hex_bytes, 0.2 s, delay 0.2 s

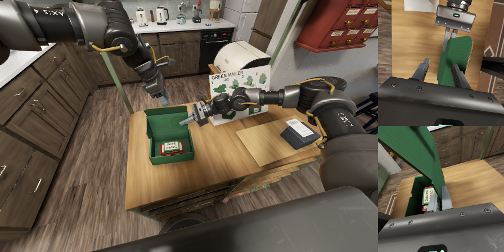R -32 457 416, -89 43 -15, -18 -2 98, 7. L -90 340 427, 33 94 6, 14 2 -99, 54. Base. Head -11 49. Camera 1450, 0 76 65, 100 0 0

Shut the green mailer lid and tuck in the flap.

800800800800800800FFF7A68538DE7F28137F7A10800800800800800
